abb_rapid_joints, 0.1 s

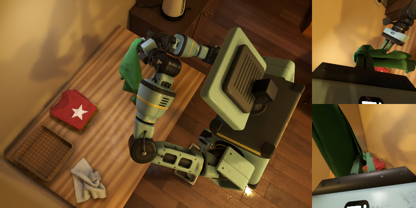R joints 79 12 -40 79 88 -40 -36, 649 55 378, 40 91 -5, 92 -40 0, 14. L joints 124 28 -61 98 63 -81 -32, 582 66 567, 80 -35 -49, -53 0 -85, 3. Torso joints 457. Base. Camera 265 567 1412, 13 -36 -92, -82 -56 10
T_ROB_R: MoveAbsJ [78.6,11.9,-39.8,79.0,87.9,-39.5,-36.4], vmax, fine, tool0;
T_ROB_R: g_MoveTo 14.5;
T_ROB_L: MoveAbsJ [123.6,27.8,-61.1,98.5,62.8,-81.2,-32.3], vmax, fine, tool0;
T_ROB_L: g_MoveTo 2.7;
Set_torso [456.8];
Set_base [0.0,0.0,0.0];

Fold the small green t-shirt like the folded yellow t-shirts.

T_ROB_R: g_MoveTo 10.5;
T_ROB_L: MoveAbsJ [123.6,27.8,-61.1,98.5,62.8,-81.2,-32.4], vmax, fine, tool0;
T_ROB_L: g_MoveTo 0.0;
